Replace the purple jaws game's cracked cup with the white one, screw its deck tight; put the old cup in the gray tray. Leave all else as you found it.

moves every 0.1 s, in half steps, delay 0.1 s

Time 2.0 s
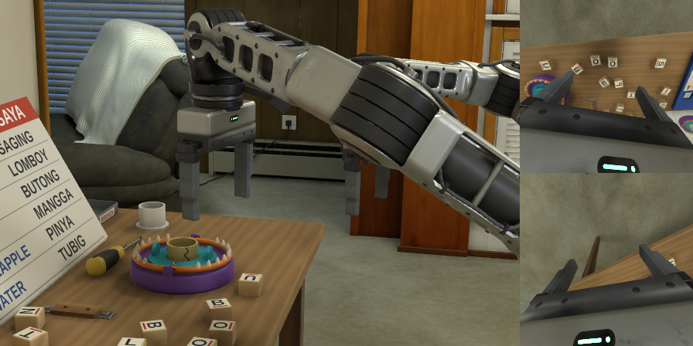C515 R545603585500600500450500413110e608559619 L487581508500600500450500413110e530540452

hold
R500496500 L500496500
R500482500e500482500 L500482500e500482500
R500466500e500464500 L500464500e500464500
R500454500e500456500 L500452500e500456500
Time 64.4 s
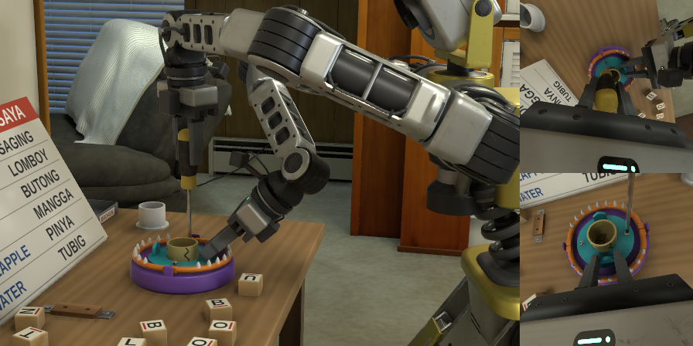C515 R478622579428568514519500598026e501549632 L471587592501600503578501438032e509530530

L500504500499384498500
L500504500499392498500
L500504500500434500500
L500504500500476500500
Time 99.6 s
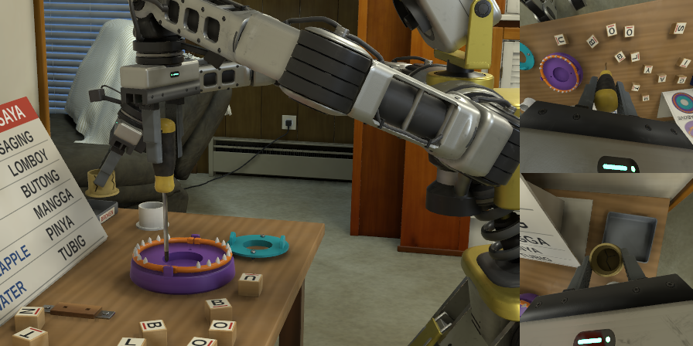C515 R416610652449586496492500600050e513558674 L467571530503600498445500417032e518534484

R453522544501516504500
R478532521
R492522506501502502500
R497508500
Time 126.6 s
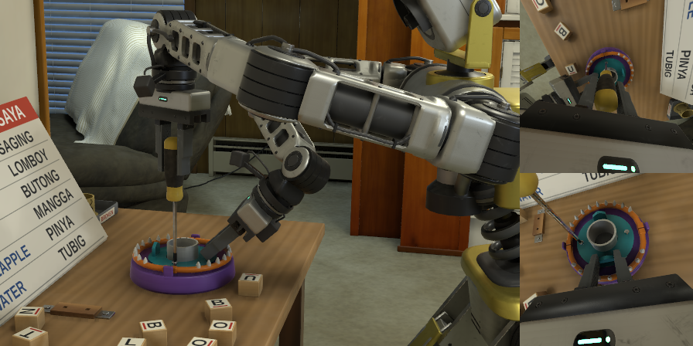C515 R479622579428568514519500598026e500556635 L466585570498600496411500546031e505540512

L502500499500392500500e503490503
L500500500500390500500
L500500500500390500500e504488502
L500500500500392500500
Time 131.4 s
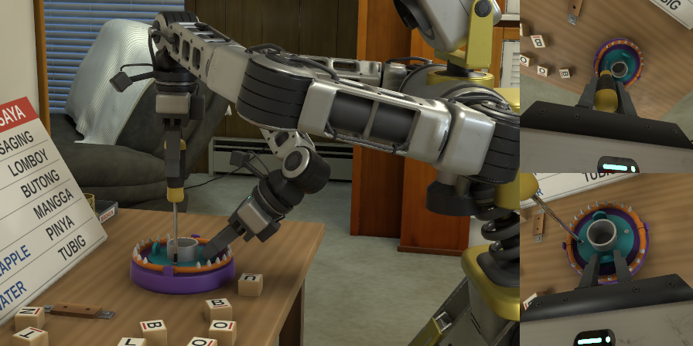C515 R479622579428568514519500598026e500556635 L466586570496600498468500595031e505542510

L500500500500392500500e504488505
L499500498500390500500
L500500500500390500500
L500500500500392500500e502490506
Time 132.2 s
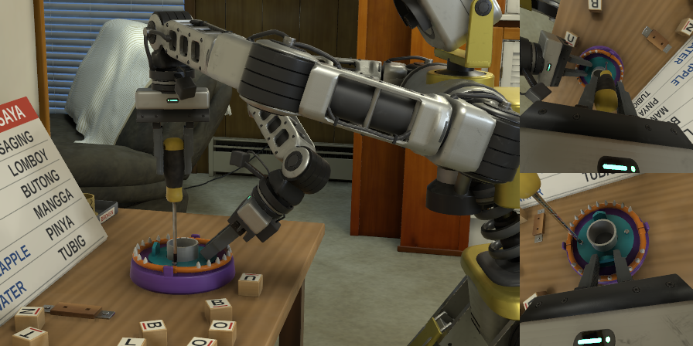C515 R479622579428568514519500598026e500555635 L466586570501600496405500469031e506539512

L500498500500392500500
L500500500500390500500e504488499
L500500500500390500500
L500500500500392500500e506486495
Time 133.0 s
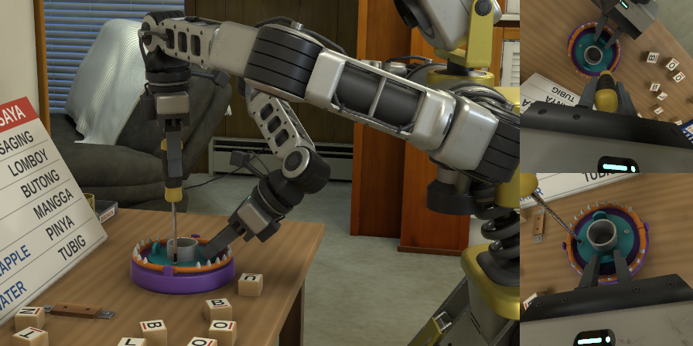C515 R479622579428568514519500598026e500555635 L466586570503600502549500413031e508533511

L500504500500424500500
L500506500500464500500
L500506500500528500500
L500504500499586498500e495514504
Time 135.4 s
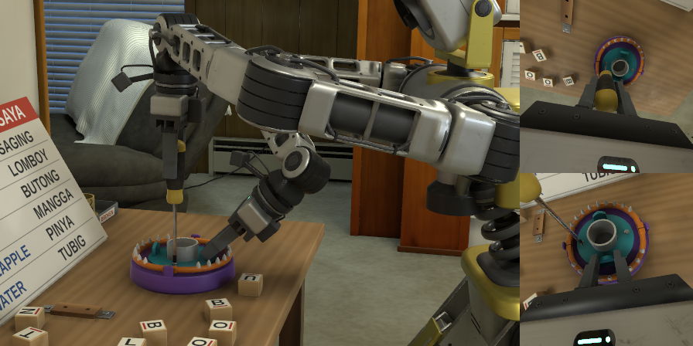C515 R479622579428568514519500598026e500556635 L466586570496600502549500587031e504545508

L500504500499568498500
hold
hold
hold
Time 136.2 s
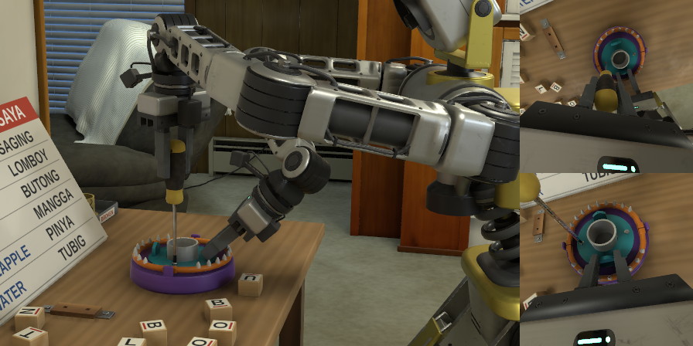C515 R479622579428568514519500598026e500556635 L466586570496600502559500581031e504545508

L500498500500394500500
L500500497500390500500e502486506
L499500498500390500500
L500498500500392500500
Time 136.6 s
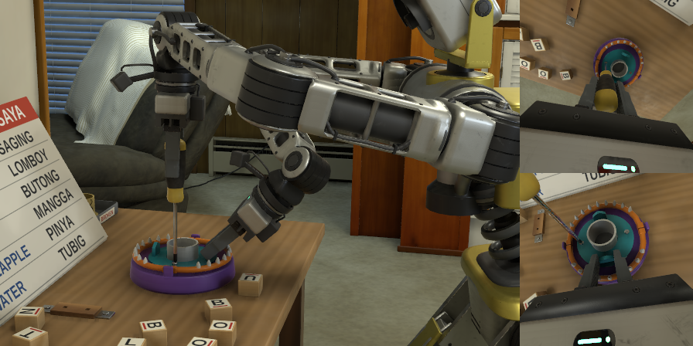C515 R479622579428568514519500598026e500556635 L466586570496600499472500596031e505543509

L500500500499392498500e502488512
L500500500500392500500
L500500500500390500500
L500500500500390500500e502490506
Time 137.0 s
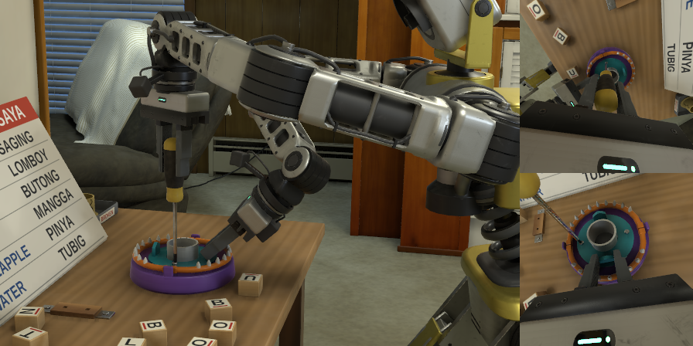C515 R479622579428568514519500598026e500556635 L466586570498600496410500544031e505541511

L500500500500392500500
L502500499500392500500
L500500500500390500500e504490502
L500500500500390500500
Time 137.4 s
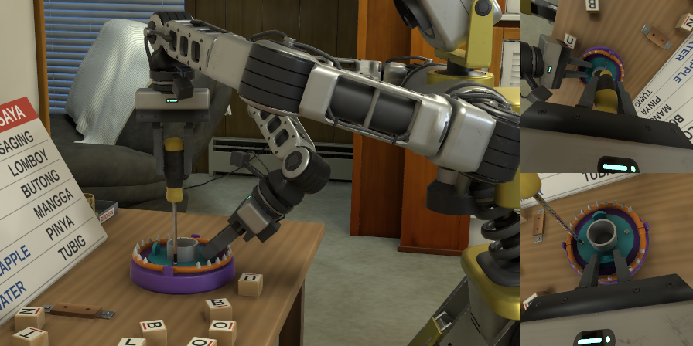C515 R479622579428568514519500598026e500555635 L466586570501600496404500474031e505539512

L500500500500392500500
L500500500500392500500e504488499
L500500500500390500500
L500498500500390500500
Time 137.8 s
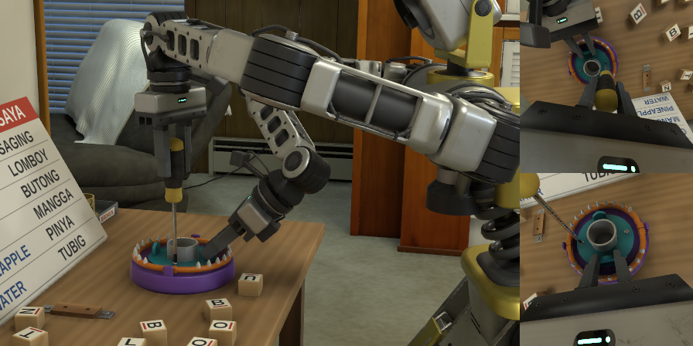C515 R479622579428568514519500598026e500555635 L466586570503600498455500411031e506537512

L500500500502392499500e506486495
L500500500500392500500
L501500502500392500500
L498500501500396500500e507484496
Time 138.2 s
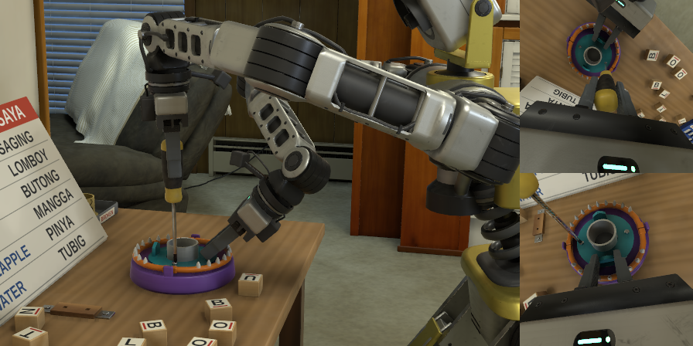C515 R479622579428568514519500598026e500556635 L467586570503600501535500406031e508534511

L498504501502424499500
L500506500500464500500
L500506500500528500500
L500504500500586500500
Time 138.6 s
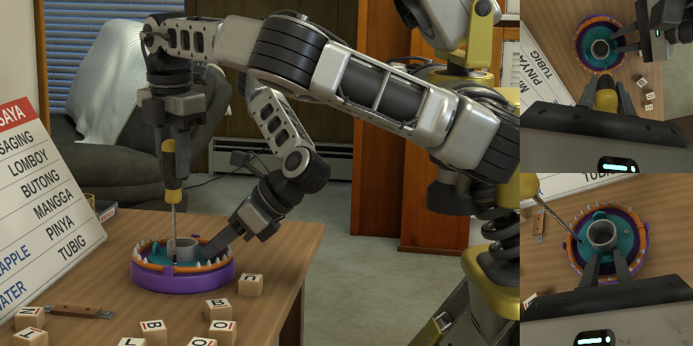C515 R479622579428568514519500598026e500556635 L467586570502600503570501429031e508533511

L500504500500610500500e492516506
L500504500502616499500
L500504500502618499500
L500504500500618500500e494512505
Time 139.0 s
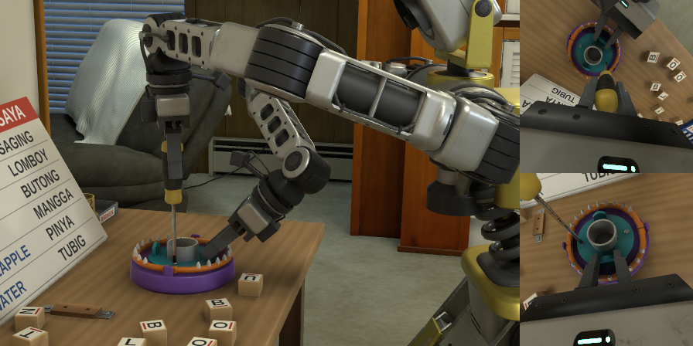C515 R479622579428568514519500598026e500556635 L466587570504600500486500401031e506537512

L500504500500618500500
L500504500499618498500
L500504500500616497500e497510503
L500504500502616499500
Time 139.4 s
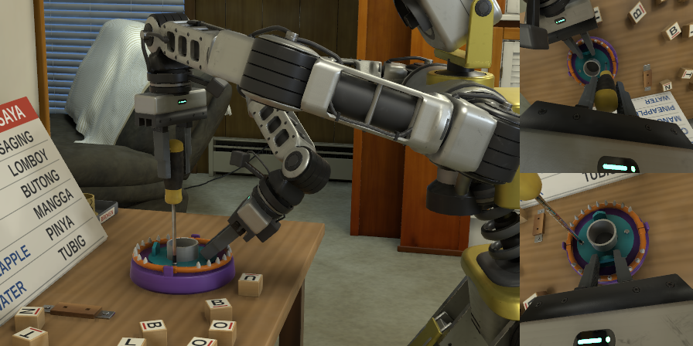C515 R479622579428568514519500598026e500556635 L466587570502600497415500448031e506539512

L500504500502616499500
L500504500499618498500e497510497
L500504500499618498500
L500504500500616497500
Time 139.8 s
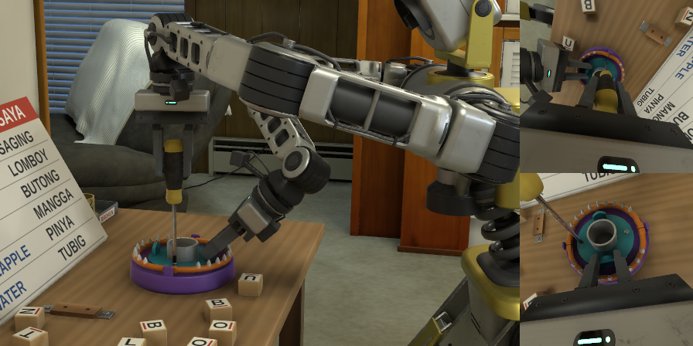C515 R479622579428568514519500598026e500556635 L466587570499600496403500522031e505541511

L500504500500616497500e499508493
L500504500500616500500
L500504500500616500500
L500504500499616498500e498512491
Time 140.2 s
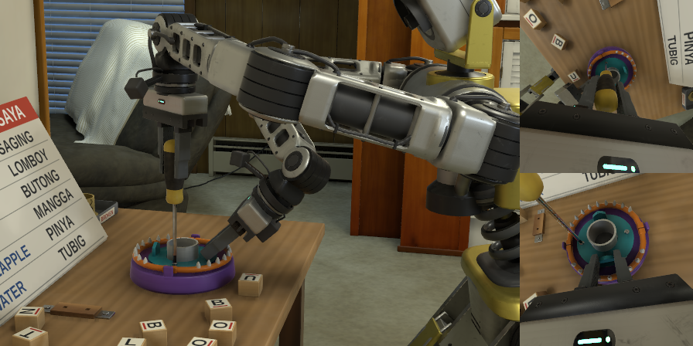C515 R479622579428568514519500598026e500556635 L466587570496600499465500594031e505543509

L500504500499618498500
L500504500500618500500
L500504500500616500500e499510493
L500504500500606497500
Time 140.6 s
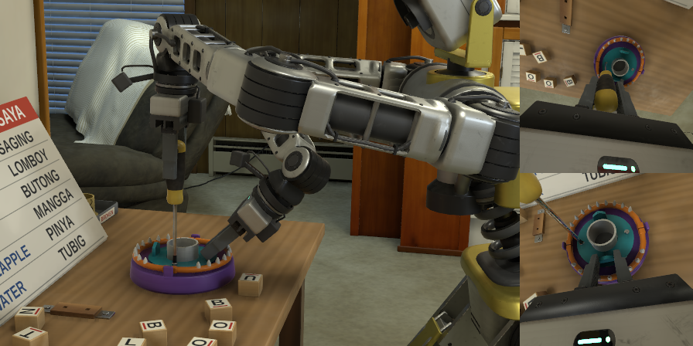C515 R479622579428568514519500598026e500555635 L466587570496600501540500591031e504545508

L500504500500566497500
L500504500500524500500
hold
hold
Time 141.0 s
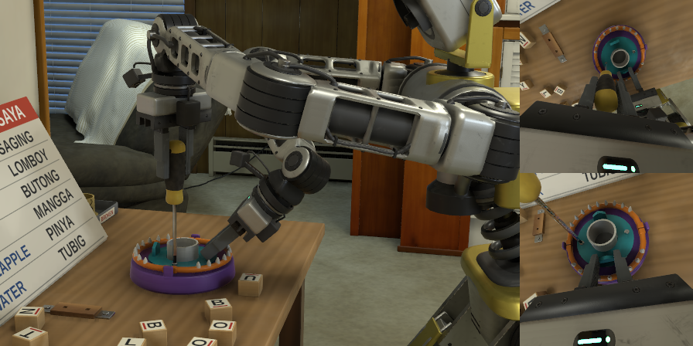C515 R479622579428568514519500598026e500556635 L466587570496600503573501568031e504546508

L500500500502486499500
L500496500502468499500
L500496500500436500500
L500496500499406498500e504484505
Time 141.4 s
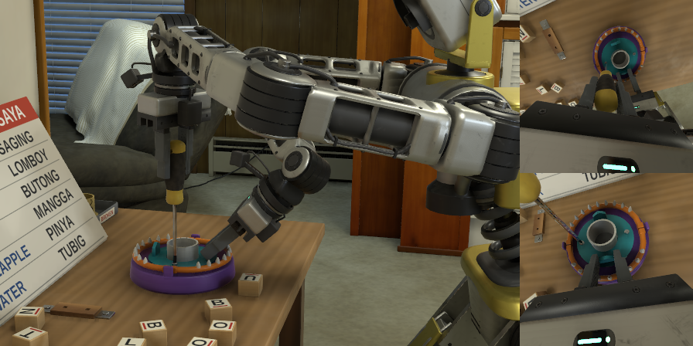C515 R479622579428568514519500598026e500556635 L466586570496600503560500580031e504546508

L499498498499392498500
L500498500500390500500
L500500500500392500500e502488506
L500500500500392500500
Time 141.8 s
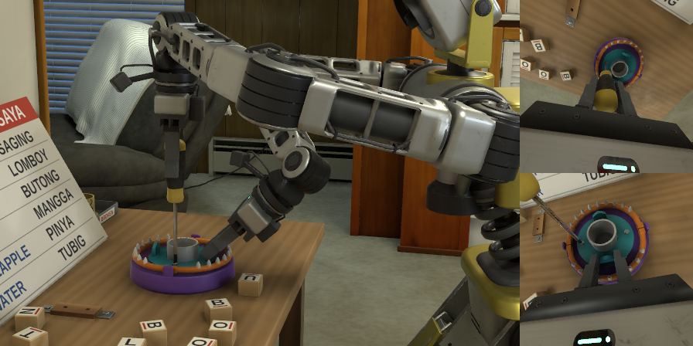C515 R479622579428568514519500598026e500555635 L466586570496600499484500599031e505543509

L500500500500390500500
L500500500500390500500e502490509
L499500498500392500500
L500500500500392500500
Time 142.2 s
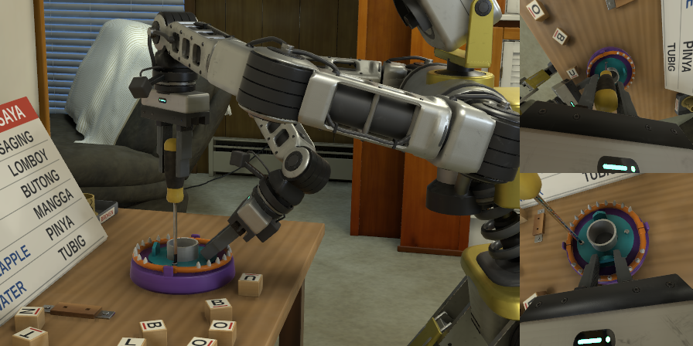C515 R479622579428568514519500598026e500556635 L466586570498600496411500546031e505541511

L500500500500392500500e502490506
L500500500500392500500
L500498500500390500500
L500500500500390500500e503488503
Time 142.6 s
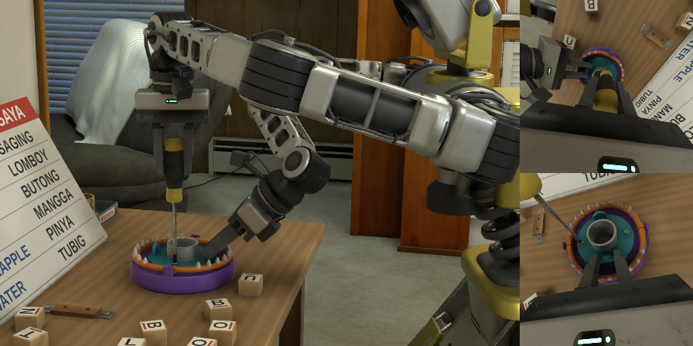C515 R479622579428568514519500598026e500556635 L466586570501600496406500465031e505539512

L500500500500392500500
L501500502500392500500
L500500500502390499500e506486498
L500498500502390499500
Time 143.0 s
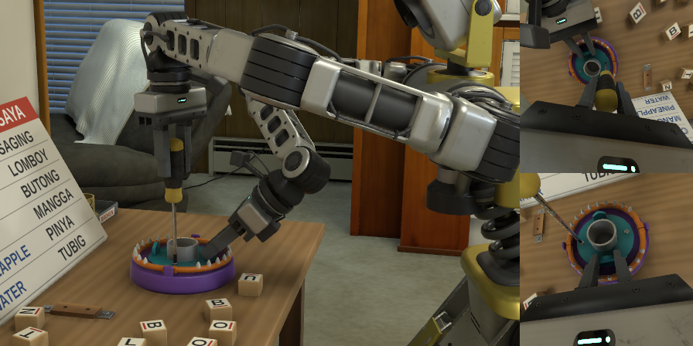C515 R479622579428568514519500598026e500555635 L466586570503600498453500412031e506536512

L500500500500390500500
L500500500500392500500
L500500500500392500500e506484495
L500500500500396500500
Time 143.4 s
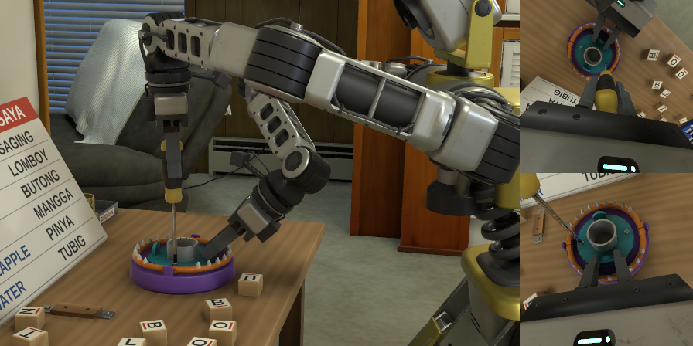C515 R479622579428568514519500598026e500556635 L467586570504600502534501406031e508534511

L500504500500424500500
L500508500500464500500
L500506500500528500500
L500504500499586498500e494512508
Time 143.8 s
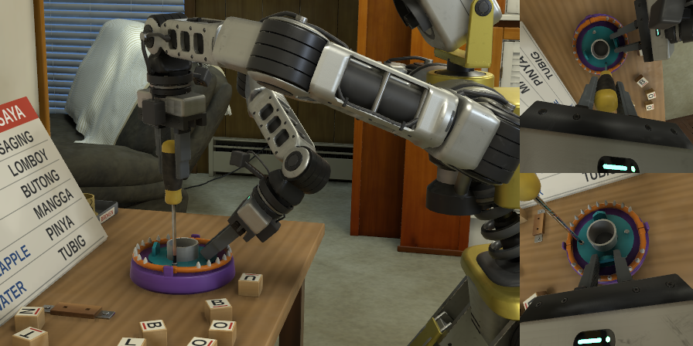C515 R479622579428568514519500598026e500555635 L467587570502600503564501423031e508533510

L500504500499612498500
L500504500499616498500
L500504500500616497500e495514507
L500504500500618497500
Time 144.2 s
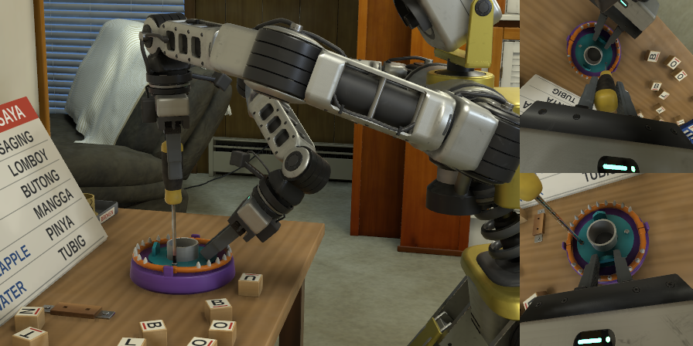C515 R479622579428568514519500598026e500556635 L466587570504600500496500400031e506536512

L502504499500618500500
L502504499500618500500e494512502
L499504498500618497500
L500504500499616498500e497510500
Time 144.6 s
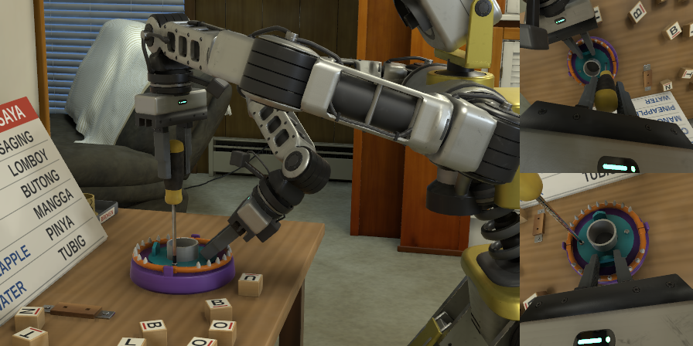C515 R479622579428568514519500598026e500556635 L466587570502600497414500449031e505539512

L500504500499616498500
L500504500499618498500
L500504500499618498500e497508497
L500504500500616497500
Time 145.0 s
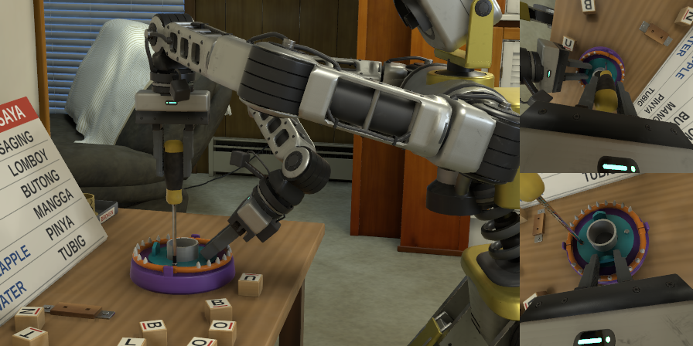C515 R479622579428568514519500598026e500556635 L466587570499600496403500522031e505541511

L500504500500616497500
L500504500500616500500e500510487
L500504500500618500500
L500504500499616498500
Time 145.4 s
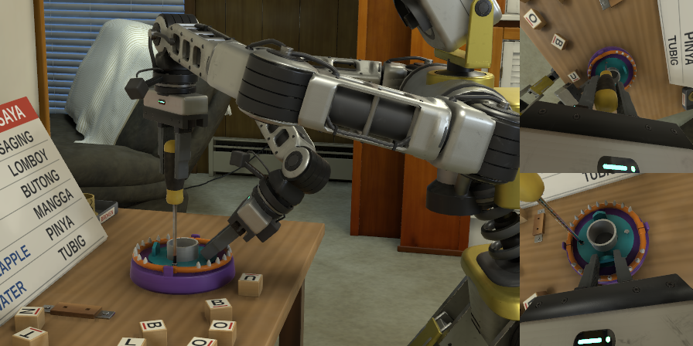C515 R479622579428568514519500598026e500556635 L466587570496600498465500594031e505543509

L500504500499616498500e499510493
L500504500500616500500
L500504500500616500500
L500504500500608497500e499508496
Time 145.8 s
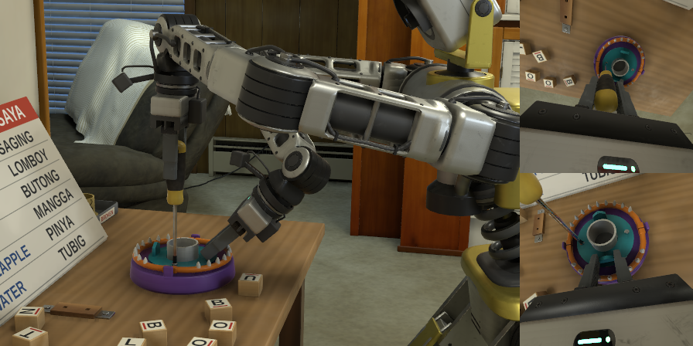C515 R479622579428568514519500598026e500556635 L466587570495600501539501592031e504546508

L500504500500568497500
L500504500
hold
L500504500500502500500
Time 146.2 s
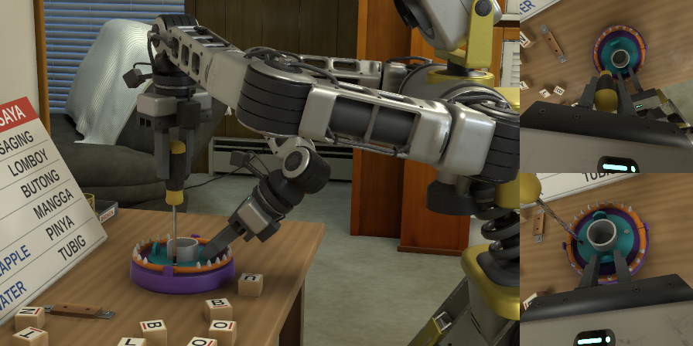C515 R479622579428568514519500598026e500556635 L466587570497600503573500569031e504546508

hold
hold
L500500500500486497500
L500496500502468499500
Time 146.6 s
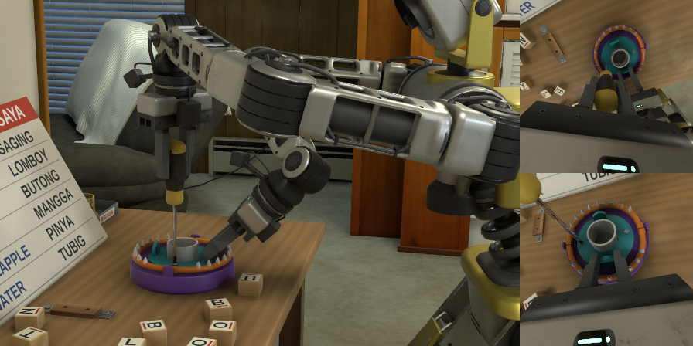C515 R479622579428568514519500598026e500556635 L466587570496600503572501569031e504546508

L500496500500436500500
L500496500499406498500
L500498500499394498500e502486509
L500500500500392500500
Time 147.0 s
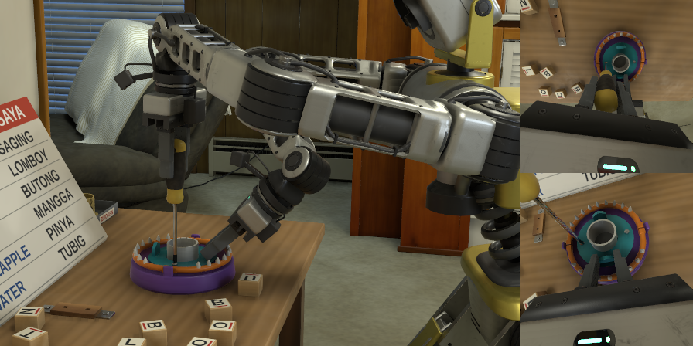C515 R479622579428568514519500598026e500556635 L466586570496600501525500597031e505544509

L500500500500390500500
L499500498500390500500e500488510
L500500500500392500500
L500498500500392500500
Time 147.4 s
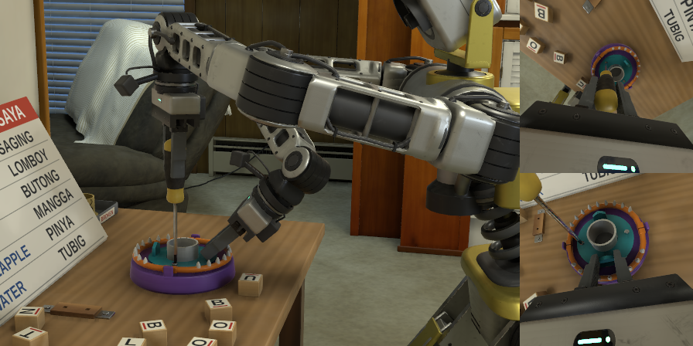C515 R479622579428568514519500598026e500555635 L466586570497600498445500584031e505542510

L500500500500390500500e502488509
L500500500500390500500
L500500500500392500500
L500500500499392498500e502490509
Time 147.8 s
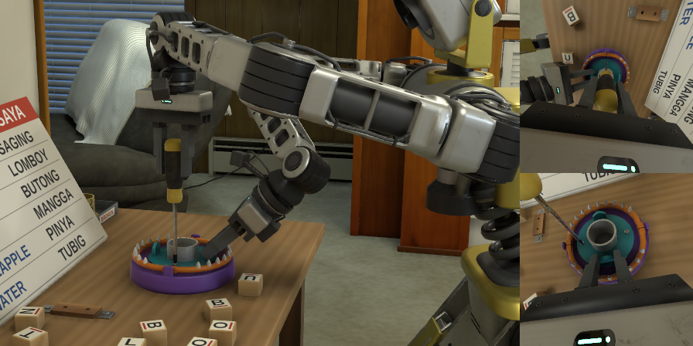C515 R479622579428568514519500598026e500556635 L466586570500600496400500505031e505540512

L500500500500390500500
L500500500500390500500
L500500500500392500500e504490499
L500500500500392500500
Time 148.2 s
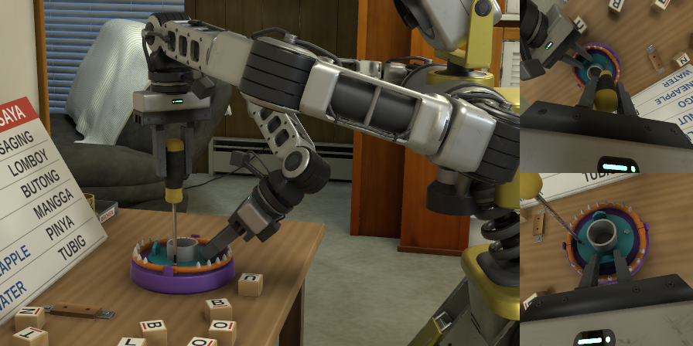C515 R479622579428568514519500598026e500556635 L466586570503600497422500437031e506538513

L500498500500392500500
L500500500500390500500e506486495
L500500500500390500500
L500500500500392500500
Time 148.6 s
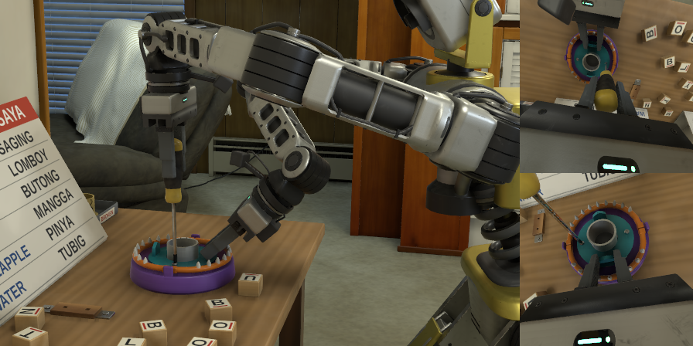C515 R479622579428568514519500598026e500555635 L466586570504600500494500400031e507535512

L500500500500392500500e508484494
L500500500500396500500
L500504500500424500500
L498506501500462500500
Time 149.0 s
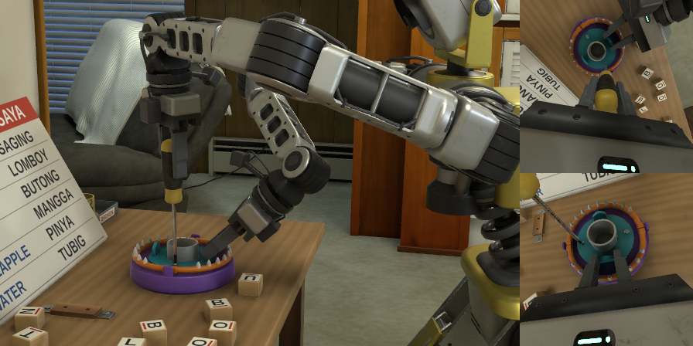C515 R479622579428568514519500598026e500555635 L466586570503600503566500425031e508533510

L500506500500524500500
L500504500499580498500e497512503
L500504500500604497500
L500504500500608497500
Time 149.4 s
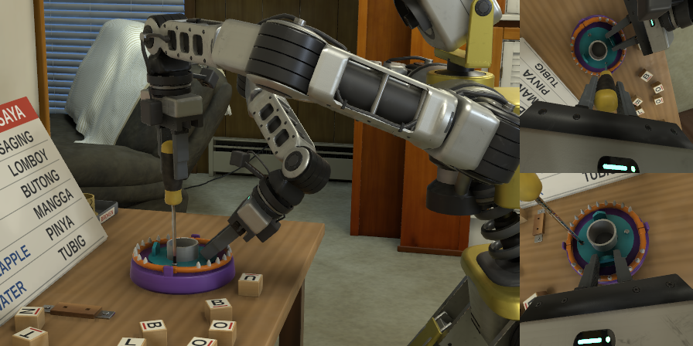C515 R479622579428568514519500598026e500556635 L466587570503600502541500409031e507535511

L502504499500608500500e494512505
L502504499500610500500
L500504500499610498500
L500504500499610498500e495510507
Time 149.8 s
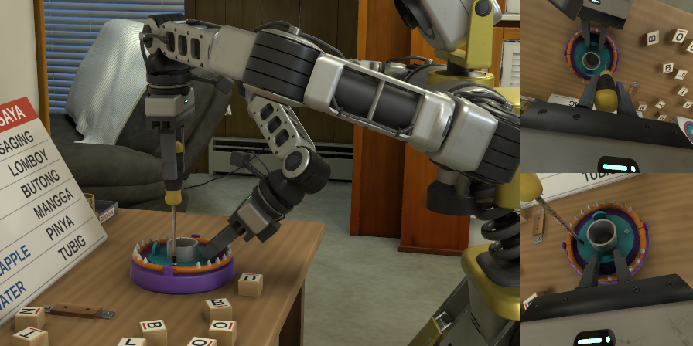C515 R479622579428568514519500598026e500556635 L466587570503600499462500407031e506538512

L500504500499610498500
L499504498499608498500
L499504498500608497500e499510496
L500504497502608499500
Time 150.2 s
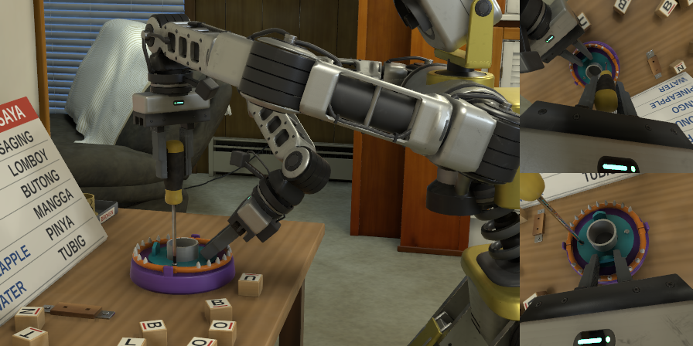C515 R479622579428568514519500598026e500556635 L466587570501600496407500464031e505540512

L500504500500610500500
L500504500499610498500e497510497
L500504500499610498500
L500504500500610500500e499506493
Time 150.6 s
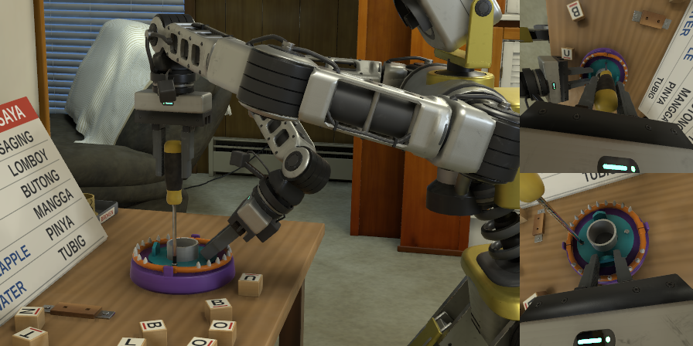C515 R479622579428568514519500598026e500555635 L466587570498600496410500543031e505542511

L500504500500610500500
L500504500499610498500
L500502500499610498500
L500502500499604498500e499508493
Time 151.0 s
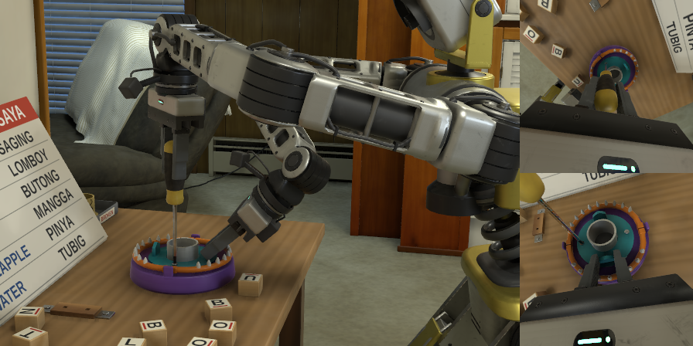C515 R479622579428568514519500598026e500556635 L466587570496600499479500598031e505544509

L500502500500566500500
hold
L500502500499506498500
hold
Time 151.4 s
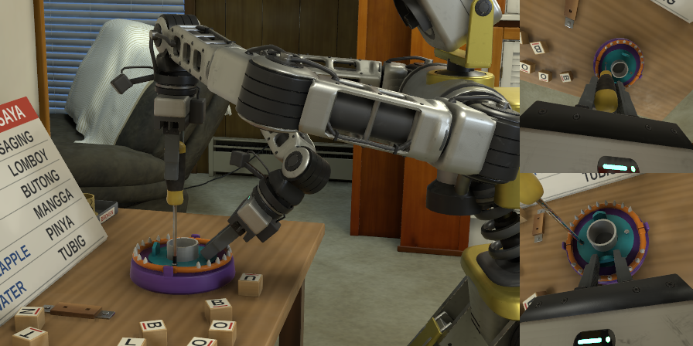C515 R479622579428568514519500598026e500555635 L466587570495600500507500600031e505544509

hold
L500502500500528500500
L500504500500552500500
L500504500499560498500
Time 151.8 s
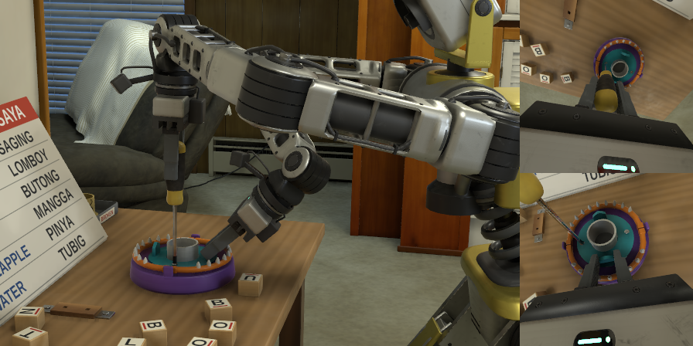C515 R479622579428568514519500598026e500555635 L466587570495600501520500598031e504545508

L500504500499558498500
L500504500500538500500e500500497
hold
hold
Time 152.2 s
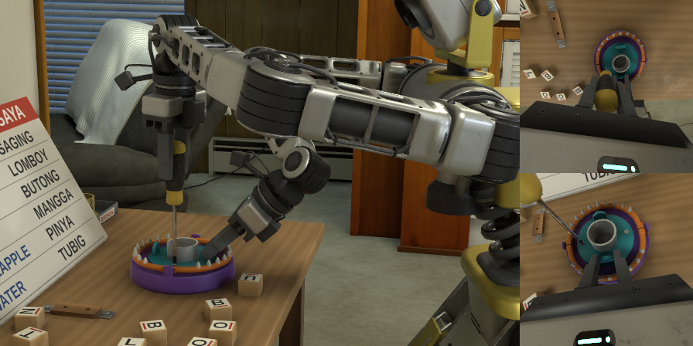C515 R479622579428568514519500598026e500555635 L466587570496600502549500587031e504545508

L500502500499488498500
L500498500499472498500
L499488498502464499500
L497474497503456497500
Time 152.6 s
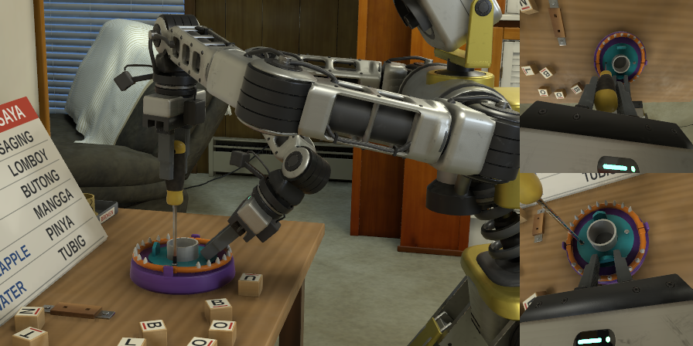C515 R479622579428568514519500598026e500555635 L466587570496600501537500593031e504545508

L497468497503434497500
L497468497502414496500e506474508
L500472500502406496500e506472511
L499478506500404497500e504478515
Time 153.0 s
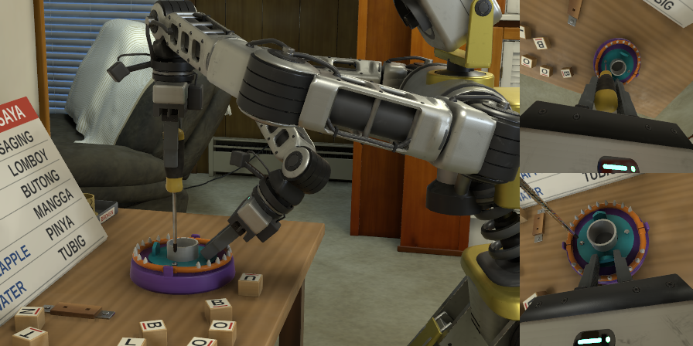C515 R479622579428568514519500598026e500556635 L466580569498600502483498599031e506540510

L503486513500404497500e503484516
L505490522503404497500e501488517
L506496526500404497500e502490522
L509500529500404497500e502488524
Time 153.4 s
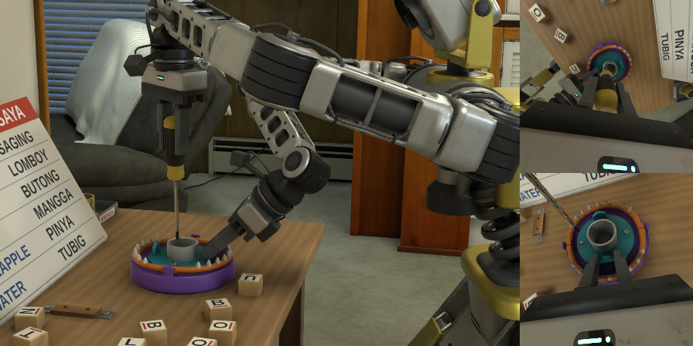C515 R479622579428568514519500598026e500556635 L467577573499600502422498562031e506537514

L510500531500404497500e502488524
L508500532500404497500e502490527
L508500535500404497500e503488532
L508500535500402497500e504490530
